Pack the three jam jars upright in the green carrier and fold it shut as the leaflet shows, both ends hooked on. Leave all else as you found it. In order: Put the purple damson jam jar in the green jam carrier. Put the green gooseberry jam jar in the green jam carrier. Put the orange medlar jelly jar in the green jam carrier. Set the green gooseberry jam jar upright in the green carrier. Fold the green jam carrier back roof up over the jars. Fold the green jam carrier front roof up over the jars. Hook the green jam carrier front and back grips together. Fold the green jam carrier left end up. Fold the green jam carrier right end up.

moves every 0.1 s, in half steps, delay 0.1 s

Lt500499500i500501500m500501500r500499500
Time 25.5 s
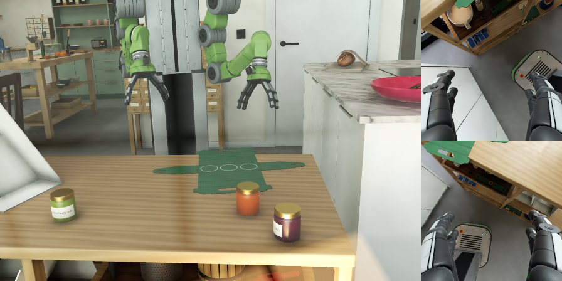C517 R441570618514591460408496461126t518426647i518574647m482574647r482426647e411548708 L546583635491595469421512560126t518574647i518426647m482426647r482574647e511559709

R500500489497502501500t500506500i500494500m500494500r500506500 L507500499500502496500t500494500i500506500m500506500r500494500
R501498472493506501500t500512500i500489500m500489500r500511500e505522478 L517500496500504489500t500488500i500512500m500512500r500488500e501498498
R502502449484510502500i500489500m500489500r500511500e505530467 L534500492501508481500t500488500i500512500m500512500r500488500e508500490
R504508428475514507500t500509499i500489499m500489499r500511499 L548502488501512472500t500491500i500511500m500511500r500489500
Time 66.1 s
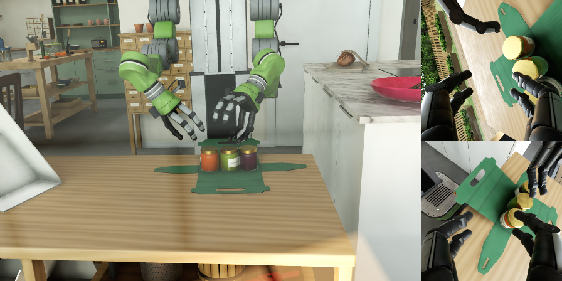C517 R483582543558581510548476416073t519459647i518548647m482548647r482452646e453532614 L515575520447563443543577546073t518545647i518456647m482456647r482544647e553563627

R507480479463502500500 L591502438500492500500
R510478476463502500500t500498500 L589506437498492499500
R511478474463502500500e506536526 L569524438498494499500e515484474
R516478476463502500500 L546544437
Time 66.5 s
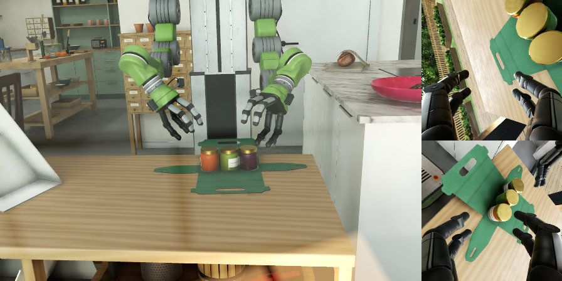C517 R484579538558581487547454424079t518453647i518548647m482548647r482452646e453539622 L534575506450563441540578549079t518548646i518452647m482453647r482547647e559558617

R535482478465502501500 L522562442
R558486476467502501500 L505568452
R584490476468502500500 L494560474
R596492477468502500500 L490538492
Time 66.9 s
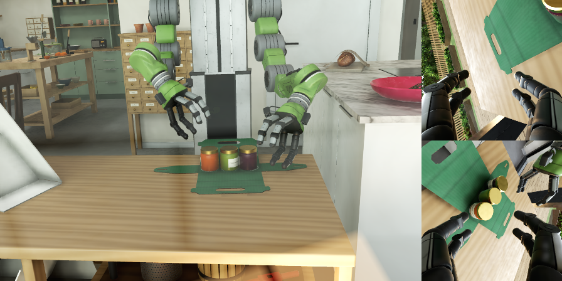C517 R491575532557575466547437438080t518452647i518548647m482548647r482452646e457546628 L541587493450563440540578549079t518548646i518452647m482452647r482548647e562553608

R600494479470502500500 L493518501
R594498483472504499500
R568504487479502498500 L497500503500498500500
R540510493487502499500
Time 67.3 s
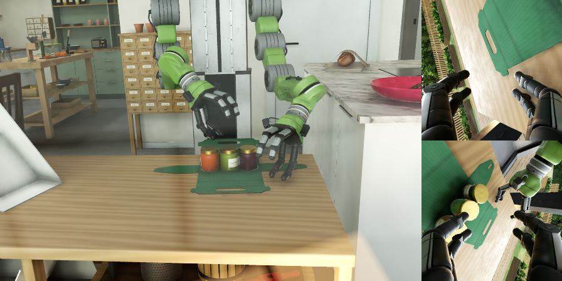C517 R512573526556566450546425452080t518452647i518548647m482548647r482452646e464551631 L540593492451563440540578549079t518548646i518452647m482452647r482548647e562553607

R516508498
R504504502498500499500
hold
hold
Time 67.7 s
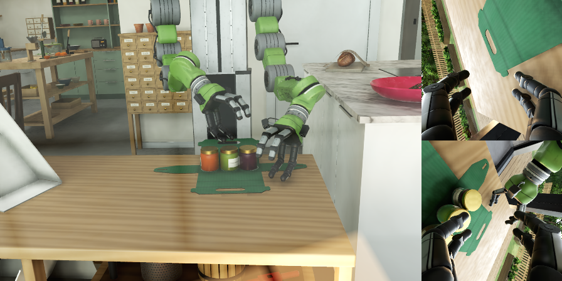C517 R517575525556563446545422456080t518452647i518548647m482548647r482452646e466552632 L539593492451563440539578549079t518548646i518452647m482452647r482548647e562553607

hold
hold
R500508500500504500500 L497500501
R499518497500508500500 L494502498500504500500
R499526497500508500500 L490510492500508500500
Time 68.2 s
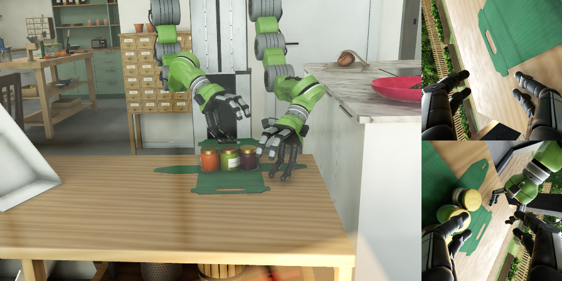C517 R517576524556563446545422456080t518452647i518548647m482548647r482452646e466553632 L539593492451563440539578549079t518548646i518452647m482452647r482548647e562553607

R497526501500506500500 L488516488500508500500
R497522503 L488516493
R498516506 L487510499498502499500
R498516506 L486506503
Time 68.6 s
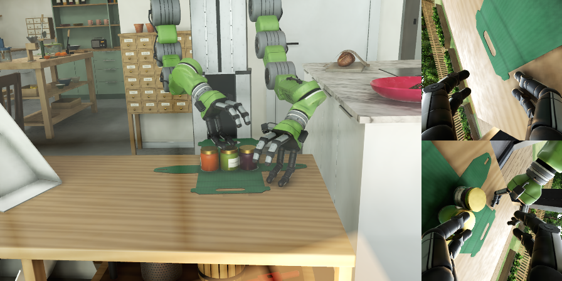C517 R517580524553563443543422454077t518454646i518548647m482548647r482453646e466554634 L537596490448563442542578547079t518547646i518452647m482452647r482547647e562550603

Rt500495500r500497500 L486504503
R499514502r500495500 L487500501t500503501r500502500
Rt501492500r500494500 L490498502
Rt501491500r500493500 L495498502
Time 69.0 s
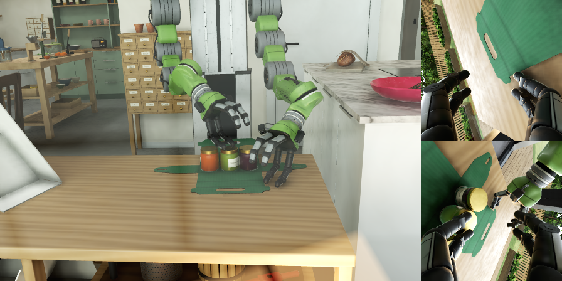C517 R517581524553563443543422454074t518457646i518548647m482548647r482456646e466554634 L535596490448563442542578546079t518547646i518452647m482452647r482547647e561550603

Rt501490500r500492500 L499500502t502502500
Rt500489500r500491500 L504502502
Rt500488500 L506506502
Rt500488500r500490500 L501508503
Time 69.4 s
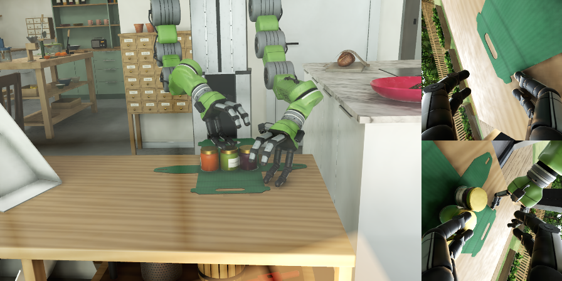C517 R517581524553563443543422454075t519457646i518548647m482548647r482456646e466554634 L535596490448563442542578546079t518547647i518452647m482452647r482548647e561550603

Rt500487500r500490500 L497508503
Rt500487500r500490500 L490506502
Rt500487500r500490500 L486504503
Rt500486500r500490500 L485500505496500500500t500504500
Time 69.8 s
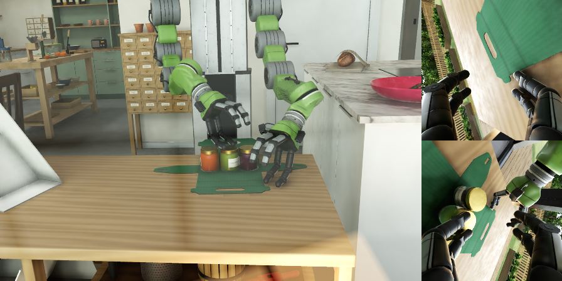C517 R517580524553563443543422454077t519455647i518548647m482548647r482454647e466554634 L536596490448563442542578546078t519547647i518452647m482452647r482547647e561550603

Rt500486499 L485494509490500502500
Rr500490499 L486484514481500503500
L488476519472500504500
Rt500486499 L490470524466500503500t502498500
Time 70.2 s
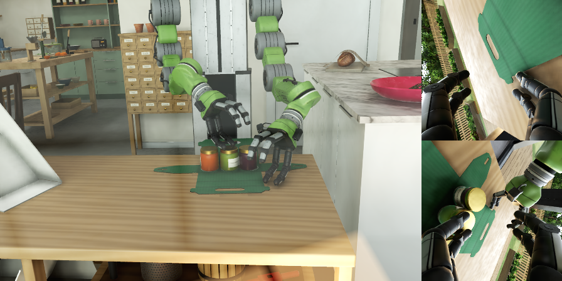C517 R517580524553563443543422454078t519453647i518548647m482548647r482452647e466554633 L534594491448559437543581540084t517552647i518452647m482452647r482548647e560554607

L490468528464500504500t502496500
L491470531464500504500t502494500
Rt500486499 L493472532463500506500
L500474532461500505500t500498500
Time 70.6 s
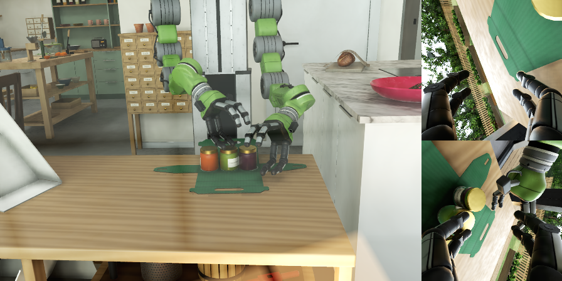C517 R517580524553563443543422454079t519453647i518548647m482548647r482452647e466554633 L533587496447541425542589519082t519550647i518452647m482452647r482548647e559563620

L501476533462498504500t499499500
L501478535462498502500
R498520506 L501482533464500502500
Rt500485498 L510486524473500502500
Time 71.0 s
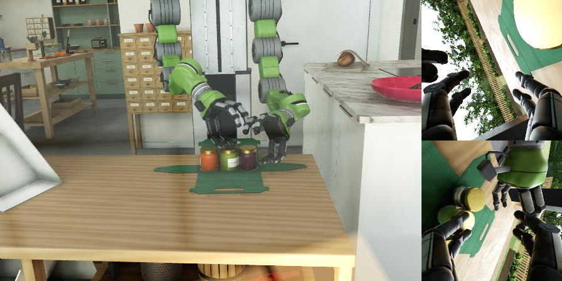C517 R517580524553563443543422454079t519453647i518548647m482548647r482452647e466554633 L533582503447518417541591494080t519548646i518452647m482452647r482548647e558569631

R498516504 L518492510
R501502503 L528500494504500502500
R498486504t500497500i500496500m500495500r500502500 L536506482515500500500
R479474513500504500500t500506501i500490500m500489500r500512500 L530508476524498499500
